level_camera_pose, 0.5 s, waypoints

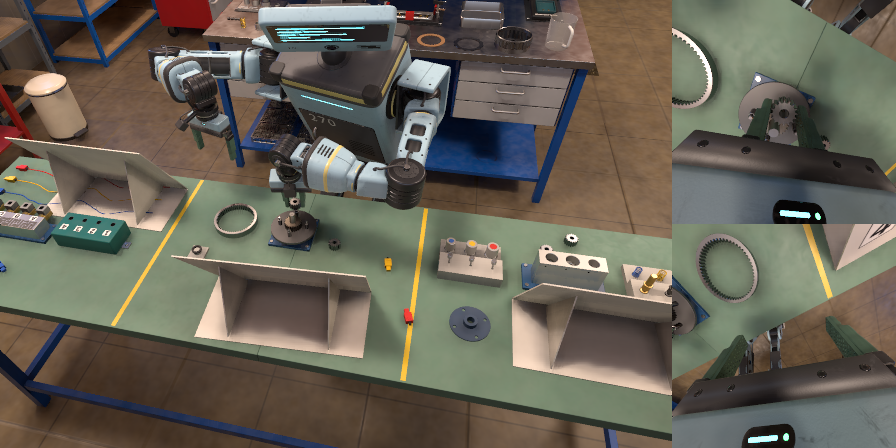R -385 879 1158, 0 100 -1, -88 0 48, 110. L -151 965 1014, 1 99 15, 100 0 -4, 34. Base. Camera 1055, -2 72 69, 100 3 0
R404720539500600499412500548110 L462741504501599515600500496034 B500500500

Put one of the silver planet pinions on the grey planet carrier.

R403720540500600500412500548110 L463743504501599515600500496000
